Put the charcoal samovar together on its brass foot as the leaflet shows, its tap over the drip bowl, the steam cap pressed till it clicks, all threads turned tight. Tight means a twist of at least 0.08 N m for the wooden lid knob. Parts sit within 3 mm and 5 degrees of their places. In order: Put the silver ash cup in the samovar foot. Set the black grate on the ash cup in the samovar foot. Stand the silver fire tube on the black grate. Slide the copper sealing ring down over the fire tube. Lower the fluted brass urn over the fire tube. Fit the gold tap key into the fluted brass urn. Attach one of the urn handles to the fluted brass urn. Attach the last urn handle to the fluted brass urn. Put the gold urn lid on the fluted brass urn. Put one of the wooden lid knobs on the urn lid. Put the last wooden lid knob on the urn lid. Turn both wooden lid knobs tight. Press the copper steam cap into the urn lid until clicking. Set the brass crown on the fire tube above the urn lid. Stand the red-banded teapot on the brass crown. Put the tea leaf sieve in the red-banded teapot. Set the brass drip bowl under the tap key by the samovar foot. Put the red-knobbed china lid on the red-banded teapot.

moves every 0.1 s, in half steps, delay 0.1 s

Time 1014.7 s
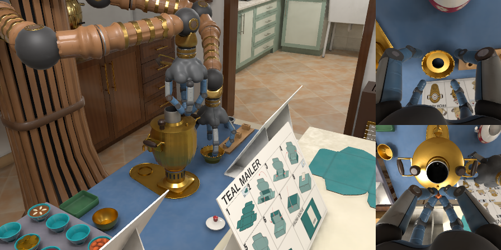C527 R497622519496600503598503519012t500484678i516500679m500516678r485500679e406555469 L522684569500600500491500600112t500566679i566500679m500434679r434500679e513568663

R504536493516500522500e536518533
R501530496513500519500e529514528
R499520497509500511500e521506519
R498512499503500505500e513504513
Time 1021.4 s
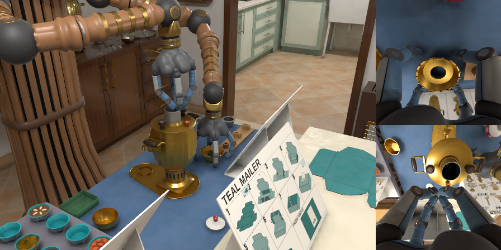C527 R488612511509599495598492519015t500482680i517500679m500517679r483500679e393549460 L522698569499600500491500600110t500565679i565500679m500435679r435500679e510577659

R413526444493500489500t500483500i518500500m500518500r482500500 Lt500487500i487500500m500512500r512500500
R414540447492500491500t500482500i519500500m500519500r481500500 Lt500487500i487500500m500512500r512500500
R421552453494500494500t500482499i519500500m500519500r481500500 Lt500487500i487500500m500512500r512500500
R424562454496500494500t500482500i520500500m500520500r481500500e406530478 Lt500487500i487500500m500512500r512500500
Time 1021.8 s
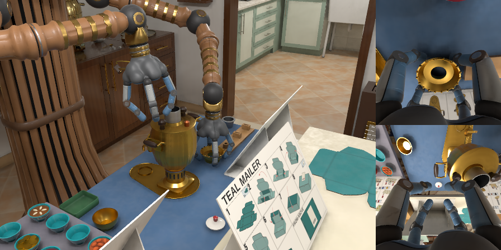C527 R470616498518598489597485520057t500460679i537500679m500537679r462500679e370552450 L522698569500600500491500600080t500548679i550500679m500449679r449500679e510577659

R430570458496500494500t500483500i519500500m500519500r482500500e412534486 Lt500502500i488500500r512500500
R433574461496500494500t500489500r487500500e413536490 Lt500498498i498500498m500505498r502500498
R438578465496500494500 Lt500496497i496500497m500509496r505500497
R439582468496500494500 Lt500492497
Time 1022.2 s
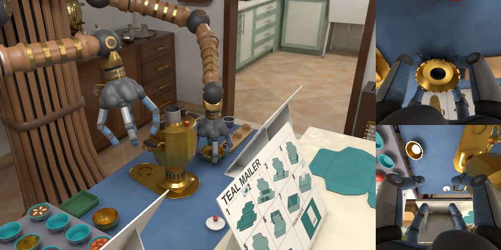C527 R457629489522597486596481520096t500441679i557500679m500557679r443500679e349560446 L522698569500600500491500600067t500542680i540500680m500456680r458500680e510577660

R443584469496502494500 Li495499498r505499498
R447586470496502494500e432540509 Lt500496499
R450590473497500495500e437536513
R452590474497500497500 Lm499507497
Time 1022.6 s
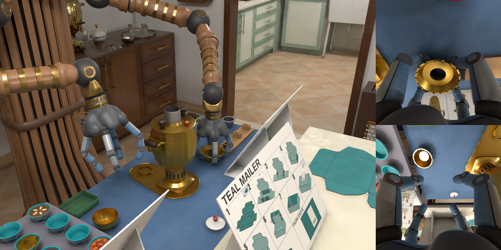C527 R443649481526595482595477520104t500438679i562500679m500562679r438500679e331570448 L522698569500600500491500600063t500540678i540500678m500457678r459500678e510577659

R454592474495500496500
R459590478496500494500
R462586481
R470572484499500497500e470528515
